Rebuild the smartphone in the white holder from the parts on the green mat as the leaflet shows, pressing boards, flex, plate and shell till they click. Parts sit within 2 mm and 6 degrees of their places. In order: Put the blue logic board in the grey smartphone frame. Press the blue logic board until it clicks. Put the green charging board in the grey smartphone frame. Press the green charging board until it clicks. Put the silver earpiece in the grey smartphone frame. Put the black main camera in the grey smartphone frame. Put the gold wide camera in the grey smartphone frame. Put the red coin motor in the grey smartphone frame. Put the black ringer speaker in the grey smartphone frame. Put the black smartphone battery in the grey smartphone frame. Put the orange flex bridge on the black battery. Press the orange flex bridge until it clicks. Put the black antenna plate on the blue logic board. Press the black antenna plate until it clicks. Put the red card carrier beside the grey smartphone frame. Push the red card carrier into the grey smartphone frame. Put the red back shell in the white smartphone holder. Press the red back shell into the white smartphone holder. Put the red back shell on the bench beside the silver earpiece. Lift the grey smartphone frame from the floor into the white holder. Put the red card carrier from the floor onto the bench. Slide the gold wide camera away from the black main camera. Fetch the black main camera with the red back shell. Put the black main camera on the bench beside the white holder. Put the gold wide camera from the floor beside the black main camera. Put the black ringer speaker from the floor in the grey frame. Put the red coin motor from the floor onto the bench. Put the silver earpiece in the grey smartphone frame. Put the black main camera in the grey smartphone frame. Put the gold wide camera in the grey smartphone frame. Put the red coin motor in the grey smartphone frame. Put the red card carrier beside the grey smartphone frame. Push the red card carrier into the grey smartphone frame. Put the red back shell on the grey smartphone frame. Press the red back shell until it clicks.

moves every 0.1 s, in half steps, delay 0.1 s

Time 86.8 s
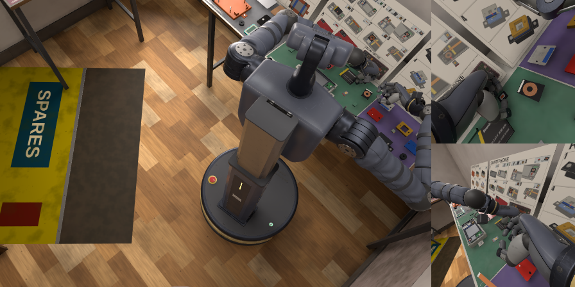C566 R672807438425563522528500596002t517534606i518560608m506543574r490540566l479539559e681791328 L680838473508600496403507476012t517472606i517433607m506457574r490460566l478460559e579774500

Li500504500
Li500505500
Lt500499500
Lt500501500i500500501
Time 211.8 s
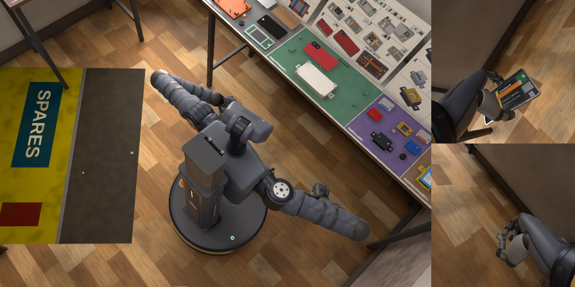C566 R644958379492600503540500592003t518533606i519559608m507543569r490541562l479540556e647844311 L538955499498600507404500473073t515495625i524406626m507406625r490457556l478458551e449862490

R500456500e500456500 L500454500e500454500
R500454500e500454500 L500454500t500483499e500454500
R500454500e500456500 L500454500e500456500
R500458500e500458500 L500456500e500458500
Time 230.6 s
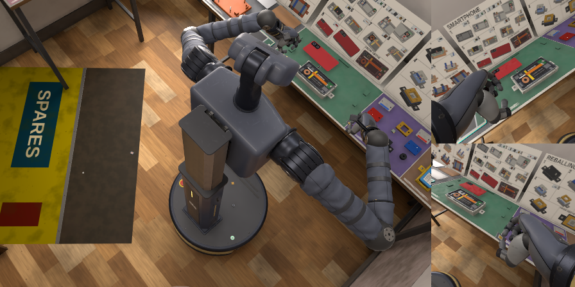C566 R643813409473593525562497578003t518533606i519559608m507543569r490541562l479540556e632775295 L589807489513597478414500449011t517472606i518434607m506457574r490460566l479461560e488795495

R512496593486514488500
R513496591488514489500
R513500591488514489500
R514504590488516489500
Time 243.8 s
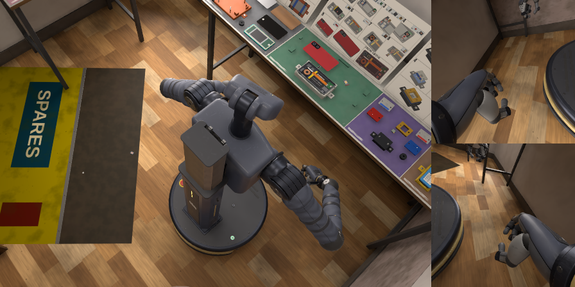C566 R625934392473596499497501600012t517528606i517566608m507543574r491540566l478539559e621847303 L552934475496597475401500515009t517470607i518436608m506457574r490460566l478461560e462855474

R500524500e502530494 L500524500e496530505
R500512500e503516497 L500512500e497516503
hold
hold
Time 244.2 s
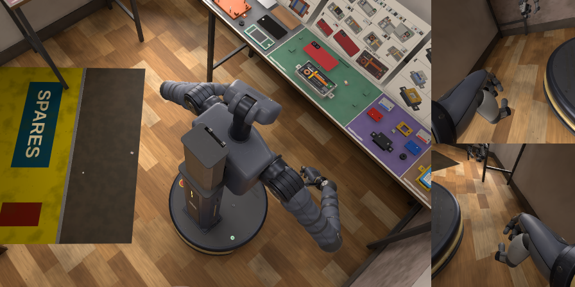C566 R625938392474596499497501600012t517528606i517566608m507543574r491540566l478539559e621854303 L552938475496597475401499515009t517470607i518436608m506457574r490460566l478461560e461861474

hold
hold
R500502500
hold
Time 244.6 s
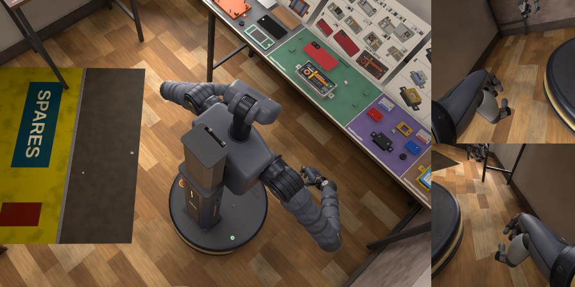C566 R625938392473596499497501600012t517528606i517566608m507543574r491540566l478539559e621853303 L552938475496597475401500515009t517470607i518436608m506457574r490460566l478461560e461861474

L498504487
L495508469
L491512447501498498500
L488516428504496498500
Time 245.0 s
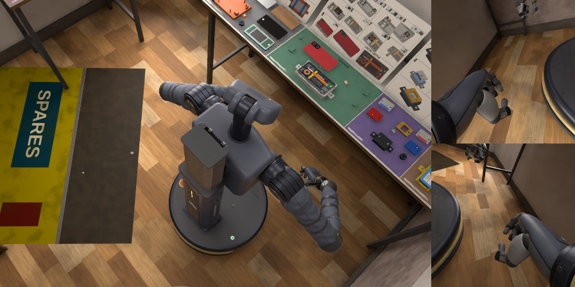C566 R625939392473596499497501600012t517528606i517566608m507543574r491540566l478539559e621854303 L552939471496597475401500515009t517470607i518436608m506457574r490460566l478461560e460861473

L486518416504494498500
L485520412503494500500
L485520412503496500500
L487520412506496500500
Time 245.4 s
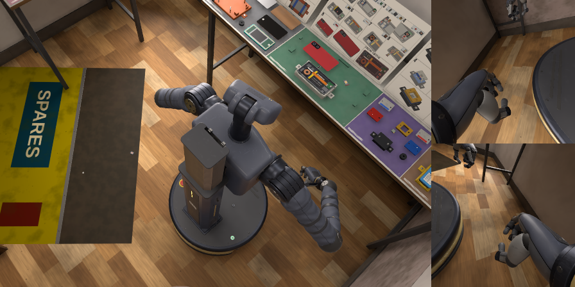C566 R625939392473596499497501600012t517528606i517566608m507543574r491540566l478539559e621854303 L549943453497597477401500511009t517470607i518436608m506457574r490460566l478461560e455863465

L487520412506496500500
L487520412503494500500
L486520413503494500500
L486520413504496498500
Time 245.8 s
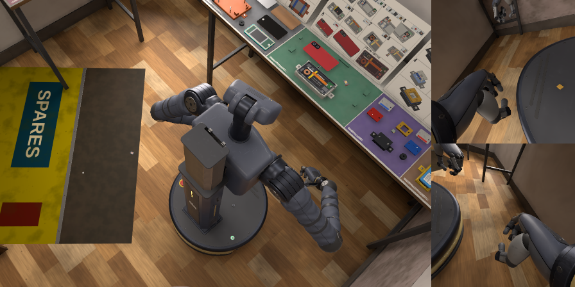C566 R625939392473596499497501600012t517528606i517566608m507543574r491540566l478539559e621854303 L546948434498598480400500507009t517470607i518436608m506457574r490460566l478461560e451867450

L485520412506496500500
L486520410504496501500e491504396
L487520412503496500500e495498397
L486520413504496498500e499492401
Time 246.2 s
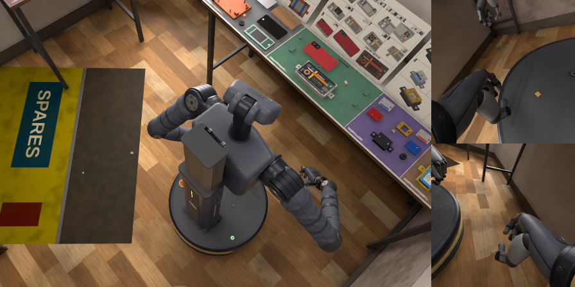C566 R625939392473596499497501600012t517528606i517566608m507543574r491540566l478539559e621854303 L543952415499598483400500504009t517470607i518436608m506457574r490460566l478461560e448869430

L486526419504496498500e503490412
L488532428503496500500e511492427
L493538451e517500454
L496542475e520508483
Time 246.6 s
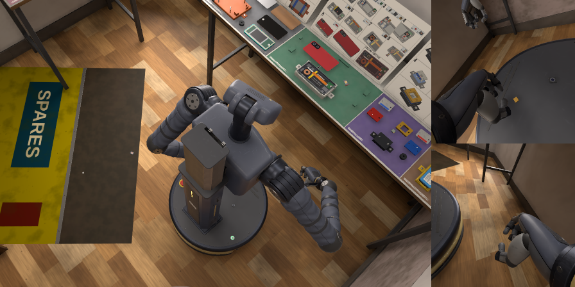C566 R625939392473596499497501600012t517528606i517566608m507543574r491540566l478539559e621854303 L540958399500599485400500501009t517470607i518436608m506457574r490460566l478461560e449867411

L498546493e520514502
L501542498500498500500e520516510
L502528501
L499512502
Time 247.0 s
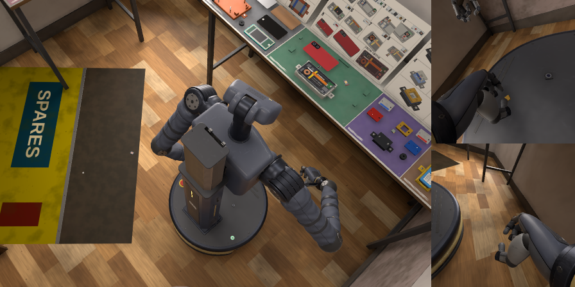C566 R625939392473596499497501600012t517528606i517566608m507543574r491540566l478539559e621854303 L540967397500599485400500500009t517470607i518436608m506457574r490460566l478461560e454870409

hold
hold
L503508500502492501500
L503518500503484500500
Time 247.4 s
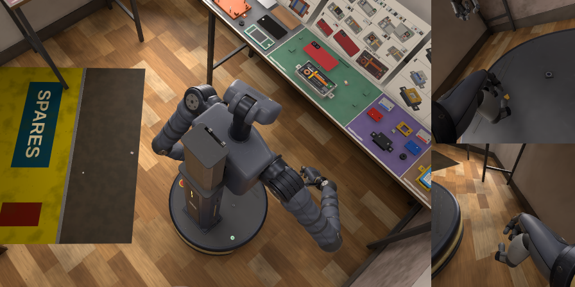C566 R625939392473596499497501600012t517528606i517566608m507543574r491540566l478539559e621854303 L540968397500599485400500500009t517470607i518436608m506457574r490460566l478461560e454871410

L501522498503486500500
L500520500500492500500
L500512500500496500500
hold
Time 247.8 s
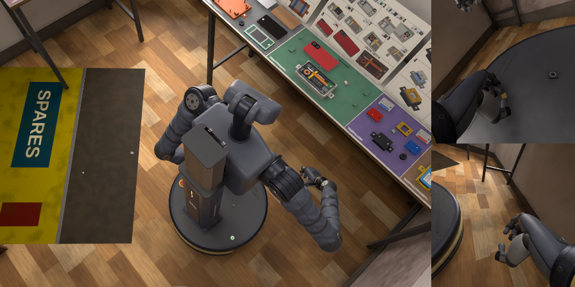C566 R625939392473596499497501600012t517528606i517566608m507543574r491540566l478539559e621854303 L540972397501599486400500491009t517470607i518436608m506457574r490460566l478461560e457871404

hold
hold
hold
L500500500508498499500
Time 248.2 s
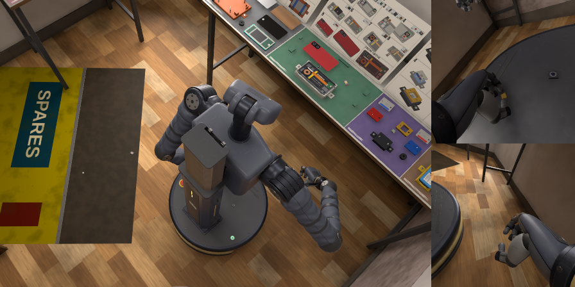C566 R625939392473596499497501600012t517528606i517566608m507543574r491540566l478539559e621854303 L540973397501599487400500491009t517470607i518436608m506457574r490460566l478461560e458871404

L500500500517498496500
L500500497520498496500
L500500500518498497500
L498500499511500499500
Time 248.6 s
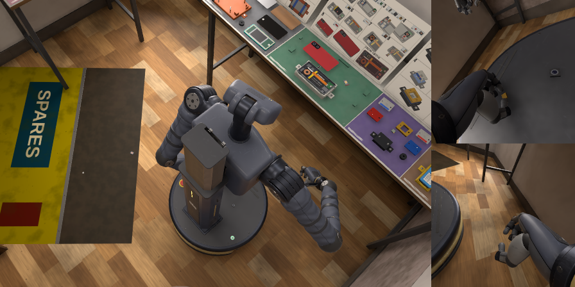C566 R625939392473596499497501600012t517528606i517566608m507543574r491540566l478539559e621854303 L541973397504600497401504489009t517470607i518436608m506457574r490460566l478461560e460868396

hold
hold
hold
Lt500495500i500505500
